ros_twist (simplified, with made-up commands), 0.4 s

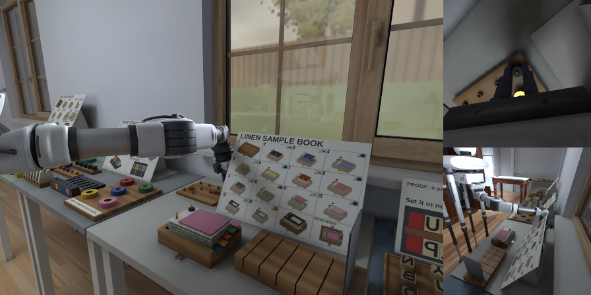R 927 -23 33, 17 -5 -98, -33 -94 0, 19. Base. Camera 222 -593 392, 74 64 -21, 65 -76 -1

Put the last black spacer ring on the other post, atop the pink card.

twist: {linear: {x: 0.000, y: 0.001, z: 0.025}, angular: {x: 0.00, y: 0.00, z: 0.00}}
gripper: {position: 0.015}
cmd_vel: {linear: {x: 0.000, y: 0.000}, angular: {z: 0.000}}
